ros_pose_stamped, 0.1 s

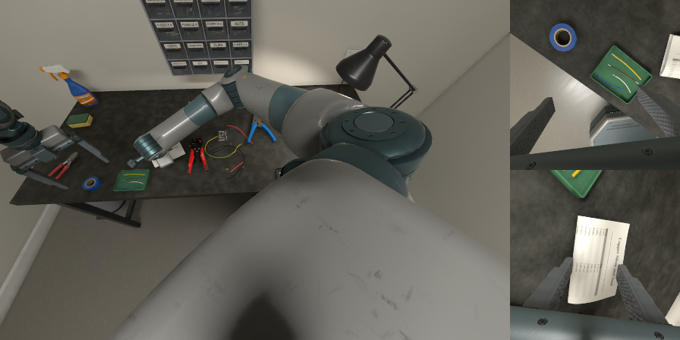R 702 -106 45, 55 -14 -82, 79 -21 57, 67. L 729 137 170, 0 0 -100, 0 -100 0, 128. Camera 101 -49 692, 32 -36 -87, -74 -67 0
right_pose: {position: {x: 0.7020, y: -0.1064, z: 0.0450}, orientation: {x: 0.757, y: 0.582, z: 0.183, w: 0.234}}
right_gripper: {position: 0.0675}
left_pose: {position: {x: 0.7288, y: 0.1374, z: 0.1704}, orientation: {x: -1.000, y: -0.001, z: 0.001, w: 0.001}}
left_gripper: {position: 0.1280}

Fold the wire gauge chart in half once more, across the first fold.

right_pose: {position: {x: 0.6944, y: -0.1039, z: 0.0645}, orientation: {x: 0.821, y: 0.508, z: 0.179, w: 0.190}}
right_gripper: {position: 0.0755}
left_pose: {position: {x: 0.7291, y: 0.1375, z: 0.1704}, orientation: {x: -1.000, y: -0.001, z: 0.001, w: 0.001}}
